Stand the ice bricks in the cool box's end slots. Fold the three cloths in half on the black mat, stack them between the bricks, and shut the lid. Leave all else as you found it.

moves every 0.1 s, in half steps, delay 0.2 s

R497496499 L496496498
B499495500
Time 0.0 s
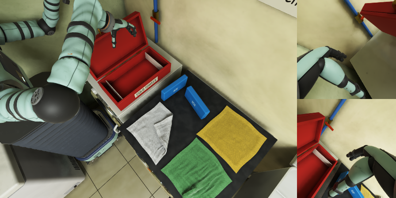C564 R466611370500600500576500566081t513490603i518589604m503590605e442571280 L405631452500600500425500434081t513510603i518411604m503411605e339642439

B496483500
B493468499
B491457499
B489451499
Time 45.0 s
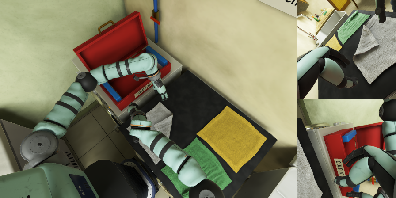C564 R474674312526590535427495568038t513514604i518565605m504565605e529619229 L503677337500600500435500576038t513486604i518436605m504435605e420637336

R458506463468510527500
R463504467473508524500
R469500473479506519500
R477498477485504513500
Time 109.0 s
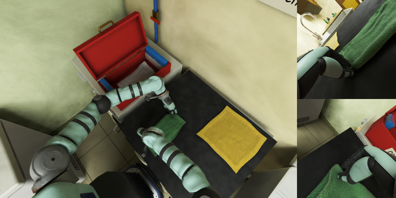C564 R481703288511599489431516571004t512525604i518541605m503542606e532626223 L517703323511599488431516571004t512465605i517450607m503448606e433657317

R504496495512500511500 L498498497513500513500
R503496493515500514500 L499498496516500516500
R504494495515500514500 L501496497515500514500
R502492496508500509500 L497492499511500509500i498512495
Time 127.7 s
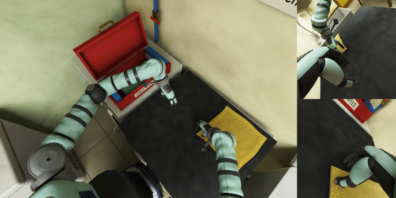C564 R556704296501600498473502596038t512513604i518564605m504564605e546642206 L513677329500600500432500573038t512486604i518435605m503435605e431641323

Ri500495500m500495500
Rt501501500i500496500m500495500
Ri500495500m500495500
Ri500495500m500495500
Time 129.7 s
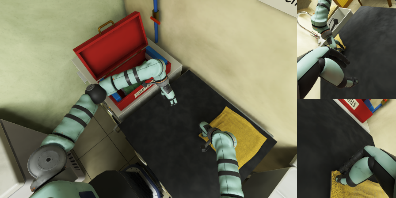C564 R557704295501600499474501596003t512520604i517534602m503536604e547642205 L513677329500600500432500573038t512486604i518435605m503435605e431641323

R498498497527500508500
R498498497527500508500
R494496499t502516496
R488496501
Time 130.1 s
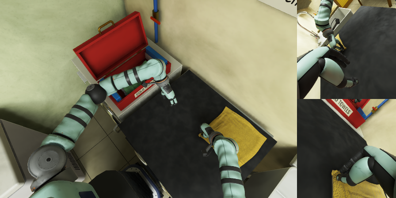C564 R557703295496599516474483595001t512521604i515534602m503536604e550646197 L513677329500600500432500573038t512486604i518435605m503435605e431641323

R476494500500498500500
R462490497500496500500
R446490496499492498500
R433490495499490498500
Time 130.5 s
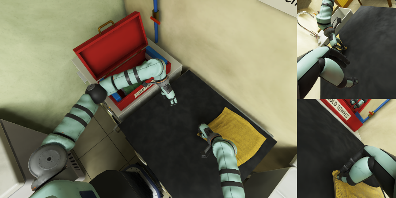C564 R552702295495598517472482594000t512523604i515535603m503537604e551645196 L513677329500600500432500573038t512486604i518435605m503435605e431641323

R423492494498488501500
R417494496498488501500
R416496497500486500500e496488515
R415496496500486500500
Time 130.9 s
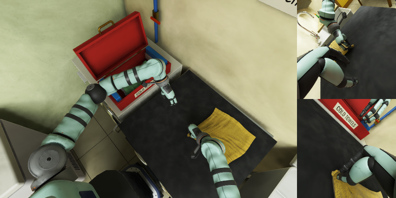C564 R536701295494599516465483592000t512523604i515535603m503537604e552642197 L513677329500600500432500573038t512486604i518435605m503435605e431641323

R413496494501486502500
R415496496501486502500
R415496496500486500500
R415494496500486500500i501494497
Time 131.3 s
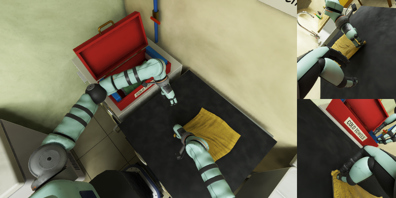C564 R518701294492599515455483588000t512523604i515535603m503537604e550639201 L513677329500600500432500573038t512486604i518435605m503435605e431642323

R416496494498486501500
R415496496498486501500e478494535
R413498494500486500500
R413496494501486502500
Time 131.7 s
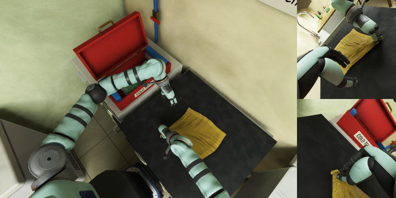C564 R499701294491599514446484583000t512523604i516536603m503537604e546637207 L513677329500600500432500573038t512486604i518435605m503435605e431642323

R415496493501486502500
R418496493500486500500
R426496495500488500500
R436496495500490500500
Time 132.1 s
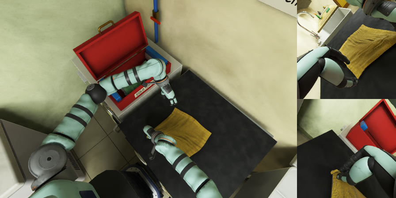C564 R480701293489599513438483576000t513523604i516536603m503537604e541637214 L513677329500600500432500573038t512486604i518435605m503435605e431642323

R453496496
R472496495501496502500
R487496495
hold
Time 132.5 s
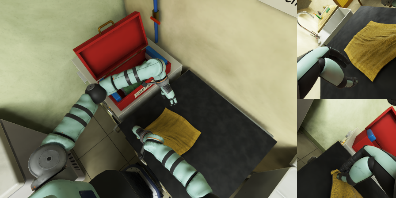C564 R470701293488599512434483573000t513523604i516536603m503537604e536638219 L513677329500600500432500573038t512486604i518435605m503435605e431642323

hold
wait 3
R501498497
hold
hold
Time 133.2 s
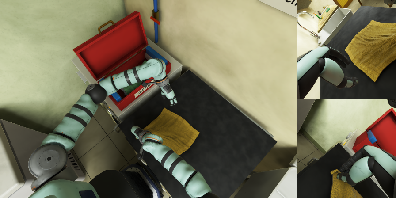C564 R470701293488598512433483573000t513523604i516536603m503537604e536638219 L513677329500600500432500573038t512486604i518435605m503435605e431642323

hold
L497506495499500498500
L493520493
L489538491499498498500
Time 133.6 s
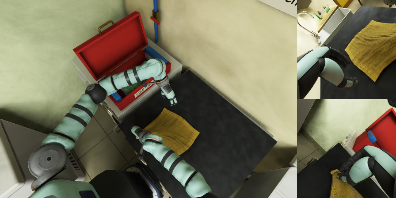C564 R470701293488598512433483573000t513523604i516536603m503537604e536638219 L513678329501600500432501573038t512486604i518435605m503435605e431642323

L487554487496498498500
L483568485495496496500
L483572485
L484564487498498497500
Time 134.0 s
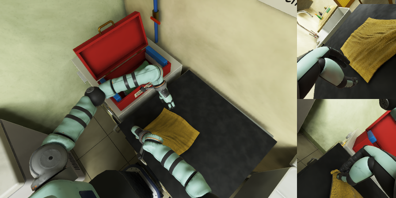C564 R470701293488598512433483573000t513523604i516536603m503537604e536639219 L510690327503600497430504572038t512486604i518435605m503435605e426650322

L489552491498498497500
L494538492
L498524494
L498512497
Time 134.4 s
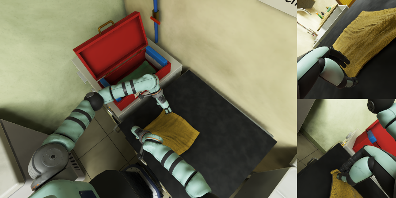C564 R470701293488598512433483573000t513523604i516536603m503537604e536639219 L508702325505600496430506571038t512486604i518435605m503435605e423657320

L499506498
hold
hold
Lt501501500
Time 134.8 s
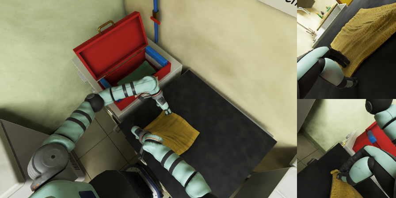C564 R470701293488598513433483573000t513523604i516536603m503537604e536639219 L507704325505600496429506571038t512485604i518435605m503435605e423658320

hold
Lt500497500i500502500m500503500
Lt500496500i500505500m500505500
hold
Li500505500m500505500
Lt500495500i500505500m500505500
Li500505500m500505500
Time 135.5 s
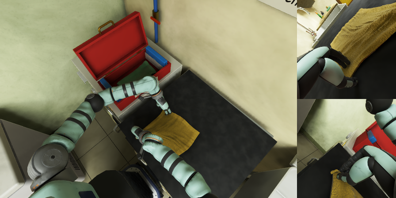C564 R470701293488598513433483573000t513523604i516536603m503537604e536639219 L508704325505600496429506571034t513485604i518439606m503438606e424658320

Lt500499500i500506500m500506500
Lt500499500i500506500m500506500
Lt500499500i500507500m500501499
Lt500499500i500508499m500501499
Lt500498500i500504499m500503499
Lt500493499i500507498m500504499
Lt501488498i499510497m500506499
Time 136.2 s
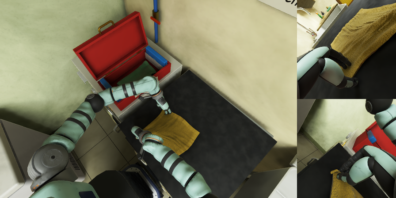C564 R470701293488598513433483573000t513523604i516536603m503537604e536639219 L508704325505600496429507571033t513486605i518442606m503440605e424658320

Lt501484497i499512496m500506498
Li499510497
Lt501491498i500509498m500505499
L497502499502500503500t500495499
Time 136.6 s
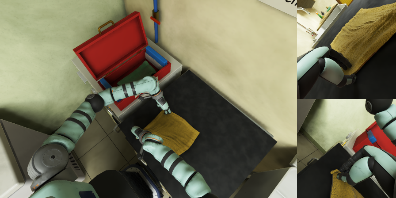C564 R470701293488598513433483573000t513523604i516536603m503537604e536639219 L508704325505600495430507571015t514474603i517448604m503444604e424658320

L497500499510500510500t500497499i500507498m500505499
L499498498517500518500t499497500i500508498
L499496498522500521500t499496499m500505499
L499492498522500521500i500508498m500505500
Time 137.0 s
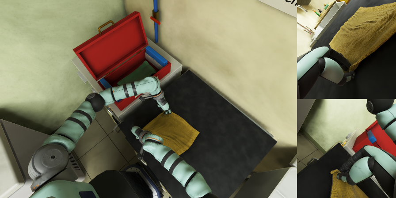C564 R470701293488598513433483573000t513523604i516536603m503537604e536639219 L508704325498600502429498571009t514471602i517451604m503447604e425656320

R499496496 L498490497516500513500t500495499
R499492496 L499484496m500504500
R504480492 L504468492503502498500t500494498i499505498
R511468488502502499500 L511456488503506498500t500493498i499506498m500503499
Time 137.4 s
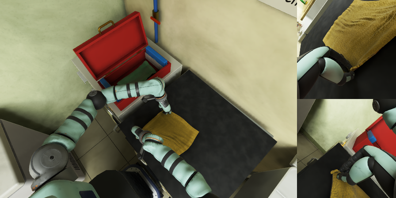C564 R470700293488598513433483573000t513523604i516536603m503537604e536638219 L508702325489599513430483570005t513470602i518455604m503451604e427652321

R522454480503504501500 L521444481504508499500m500503499
R532442473502504503500 L532436473506506501500t501493498i500507498
R544440465505502507500 L542438466507504507500
R551444458511498509500 L549444462510502510500t501492498m501502500
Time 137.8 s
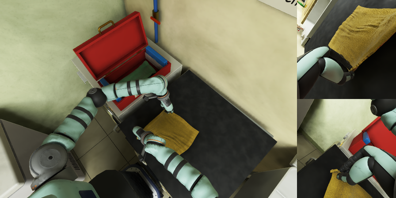C564 R475691290488598514435481574000t513523604i516536603m503537604e542632214 L512691322490598516433481572003t513470603i517456604m503453604e431647322

R559456452515496514500 L556456454515498511500i499507498
R565472450516496516500 L563472450519496514500t501491498m500502500
R567494449520496518500 L564492449522494514500t501490497i499508497m500503499
R565514450521496520500 L563510450525494515500m500503499
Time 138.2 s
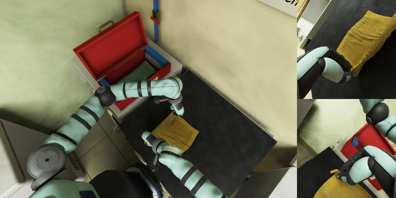C564 R488682281478595524436468570000t512523604i516536603m503537604e554631197 L524682313481595526435468569003t513471603i517457604m504454604e447638317

R560530454517496518500 L558526453526494509500t501489496i500508497m500503499
R554540458515496514500 L549538459524496503500
R544546465511496509500 L540544466522496497500
R534548472506498505500 L531546471517498493500t501488496i499508497
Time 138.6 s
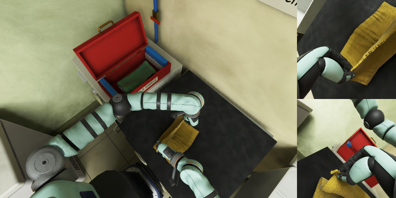C564 R501687271466587535440451563000t512524604i516536603m503537605e556652175 L537688304472587542436451559002t513471604i518458605m503456604e463637304

R527542479 L523542477513498491500
R520534486500498500500 L518534483510498490500m500502499e512512479
R512524489 L511522488506500491500t501487496i499508497m500503499
R507514493 L505512494504500495500
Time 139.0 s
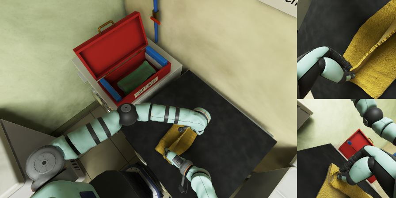C564 R508697266463585537440447560000t512524604i516536603m503537605e552663167 L544697299475583550432448552002t513472604i518458605m503456604e468640297

L501506497
R498500501 Li499508497
Lt501486496
R497498499 Li499509497
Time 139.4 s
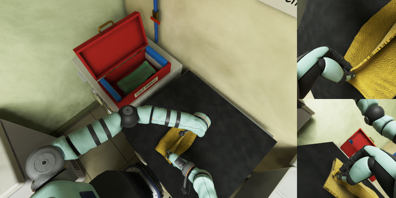C564 R509699265463585537440447560000t512524604i516536603m503537605e552664166 L545699298477582552431449551002t513472604i517459605m503457604e468641296

hold
Lt501485495m500503499
R497498502 L496496501i499509496
L494496502
Lt502484495i500510496
hold
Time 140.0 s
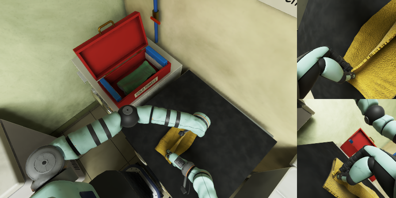C564 R509699265463585537440447560000t512524604i516536603m503537605e551664166 L545699298477582552431449551001t512472605i516459605m503458604e468641297

hold
Lt501484495m501503500
hold
hold
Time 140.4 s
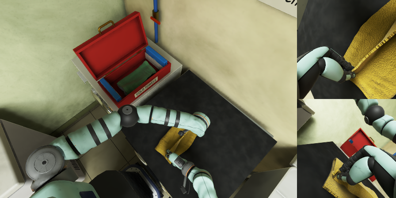C564 R509699265463585537440447560000t512524604i516536603m503537605e552664166 L545699298477582552431449551000t513471605i520459605m503460603e468641297

Lt501484494i496511495
Lm500502499
Rt501511497i500497498m501499499 Lt500487496i497508497m500499500
Rt501503499i502510502m500511501 Lt500500499i497496500m499488502
Rt500494500i502524503m499522502 Lt500512500i497483501m499480502
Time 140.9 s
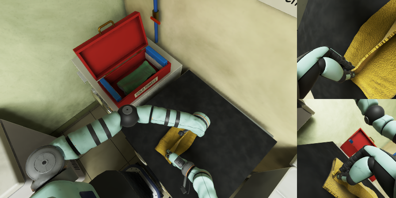C564 R509699265463585537440447560000t512524604i516536603m503537605e552664166 L545699298477582552431449551000t512469604i521459605m504461603e468641297

Rt500491501i501524503m500526502 Lt501516501i498478501m500478502
Rt500490501i500520500m501517500 Lt501516500i499480499m500481500
Ri500509499 Lt500508500i499489499m500491500
Li498494499
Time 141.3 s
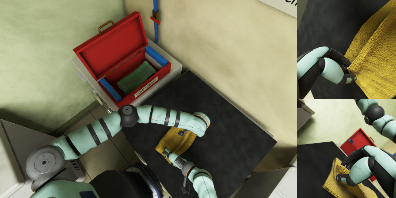C564 R509699265463585537440447560031t513518604i518560606m503562606e551664166 L545699298477582552431449551031t512482605i519439606m503438606e468641297

Li499497499m500499500
Li499499499
Lm500500499
R497496499 L497494499499500498500m500501500
R499494498499500498500 L499492498498502497500i500501500
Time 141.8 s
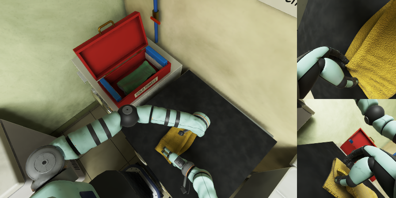C564 R509699265463585537440447560037t513515604i518564605m503564606e551664166 L545699298477582552431449551039t512486604i517434604m503435605e468641297

R502488496497500495500e513476505 L501488497493502497500m501501500
R501482494493500493500e519462506 L501482494491502497500i500502501m501501500
R499474498490500490500 L499472498487502495500
R495466503488500486500 L495464503479502495500m500501500
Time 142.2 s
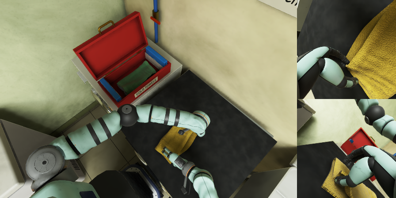C564 R510697265465587535439451562037t513515605i518564605m503564606e554659166 L545697298479585548430452554038t512486604i517435605m504436605e468641298

R487458509485500486500 L488462511475502495500i500501500
R481456515484500484500 L482458517472504495500i500501500
R476456521483500482500 L477458523471504496500i500501500
R469458526480500482500 L470460528471502493500
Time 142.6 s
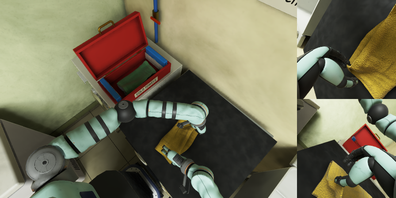C564 R508690266475593525434464566037t513515605i518564605m503564606e558644173 L544690299484593533430466563037t512486604i517436605m504437605e464639303

R465464531479500480500 L464464532475502488500i500501500
R460470537481500479500 L460468537477502484500m500500501
R458474538482500481500 L458474538479502483500
R460478534483500482500 L460480534481502484500
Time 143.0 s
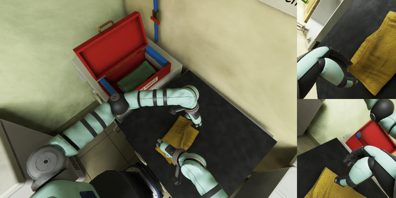C564 R502683273489599511430484570037t513515605i518564605m503564606e557628190 L538682306492599514429485569036t512486604i517437605m504437605e454641311

R469482526485500486500 L469486526487500487500
R480488516492500491500e475474541 L480490516490500492500i500499500m500500499
R490492507497500495500 L490492507495500496500
L496494501499500498500
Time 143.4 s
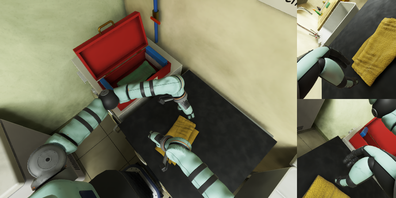C564 R496680279500600500429500571037t513515605i518564605m503564606e550618203 L531679312502600503429500571036t512486604i517437605m504437606e445644317

R499496496
L501498497
hold
hold
